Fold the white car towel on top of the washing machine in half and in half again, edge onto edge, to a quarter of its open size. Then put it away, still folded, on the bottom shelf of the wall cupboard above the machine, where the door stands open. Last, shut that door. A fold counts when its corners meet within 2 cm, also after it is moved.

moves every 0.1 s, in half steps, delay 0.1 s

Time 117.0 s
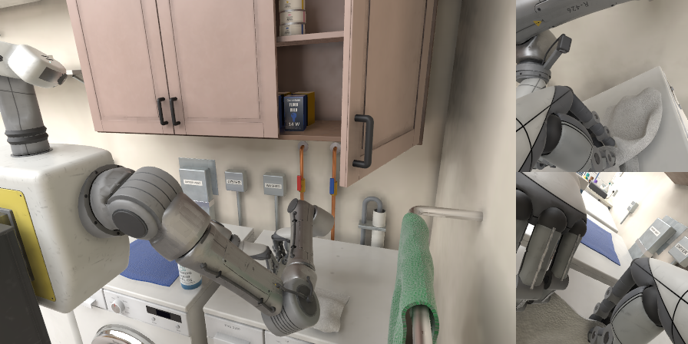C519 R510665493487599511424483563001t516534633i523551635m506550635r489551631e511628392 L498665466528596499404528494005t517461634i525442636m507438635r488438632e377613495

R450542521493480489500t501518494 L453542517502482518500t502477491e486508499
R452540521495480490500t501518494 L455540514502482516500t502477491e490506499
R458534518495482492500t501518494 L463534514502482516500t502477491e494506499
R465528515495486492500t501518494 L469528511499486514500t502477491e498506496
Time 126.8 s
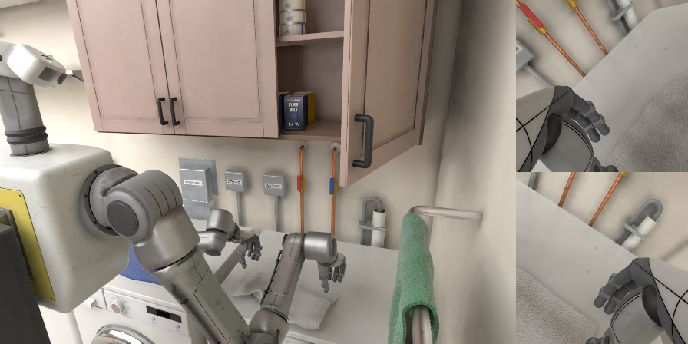C519 R548670466501600503553497584040t514523634i525578635m506579635r489579631e488643373 L484670500502600503438503422040t514477634i525421635m507421635r488421632e378626480

R501516510477502512500 L496528502
R501520510473502515500 L496530502e499496506
R503520508473502517500 L496530502e500488518
R503518508475502514500 L494530503e499490512
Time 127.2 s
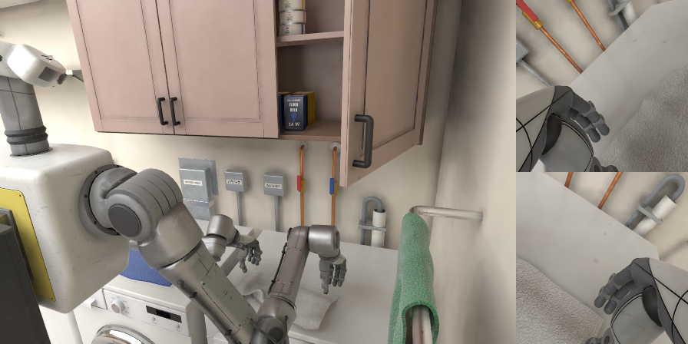C519 R549675468491599487554516583040t514523634i525578635m506579635r489579631e493641381 L484676501502600503438503422040t514477634i525421635m507421635r488421632e377626479

R500520504481502510500 L494528501e502500500
R498522502488500505500 L496526498e503504492
R498524498 L498526498e505504491
R498522498500500500500 L496524498
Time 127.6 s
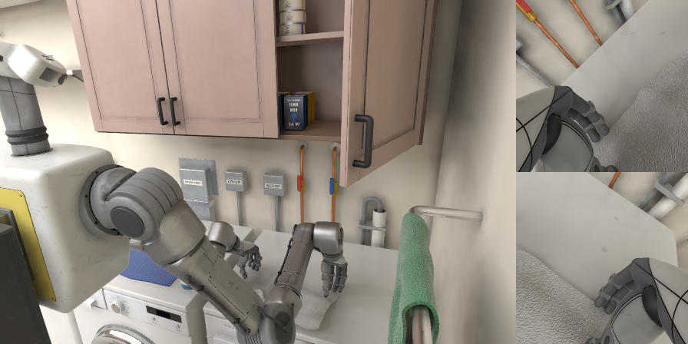C519 R549679468484596475553529579040t514523634i525578635m506579635r489579631e497638388 L484682501502600503438503422040t514477634i525421635m507421635r488421632e377626480

R496514498 L496514498
R496504500
Lt500500501i500501500
hold
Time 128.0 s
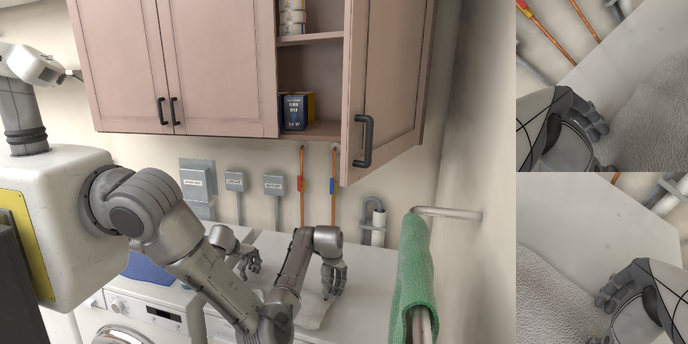C519 R549682468484596475553529579040t514523634i525578635m506579635r489579631e496639388 L483684501502600503438503422040t514477634i525421635m507421635r488421632e377626479

hold
R498500498
R498502498 Lt500501500
R498504496 L498504500
R496506496
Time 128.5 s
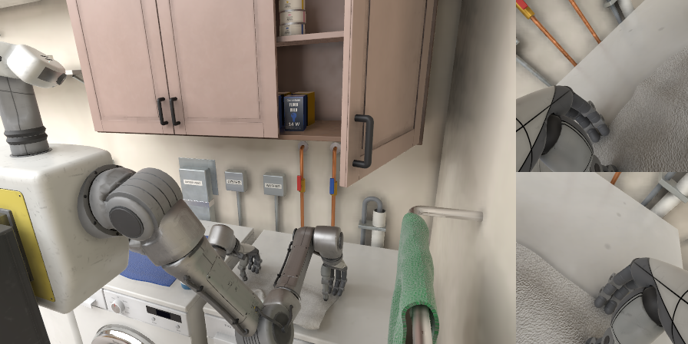C519 R549682468484596476553529580039t514523634i525578635m506579635r489579631e496639388 L483684501502600503438503422039t514477634i524421635m507421635r488421632e377626480

Rm501500501
hold
Ri501502501
Lm500499500
R498504500
R503504512500496502500m500502501 Li501499501
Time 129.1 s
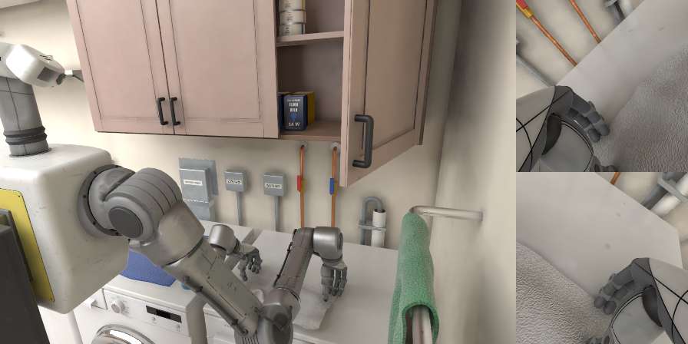C519 R549683468485596476553528580039t514523634i525577635m507578635r489579631e496639388 L483684501502600502438503422040t514477634i524422635m507422635r488421632e378626479

R510506523500492502500i500503501 Lm500499501
R515508533500490500500i500505501
R517510534502490498500i500506501m500504501
R510512523511492493500i501509501
